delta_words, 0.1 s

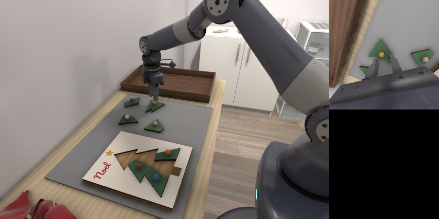R -57 443 759, 0 100 1, 46 1 -89, 34. Base. Camera 511, -1 56 83, 100 2 0

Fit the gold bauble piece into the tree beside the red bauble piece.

R left 1 down 6 away 8 tipaway 0 B500500500
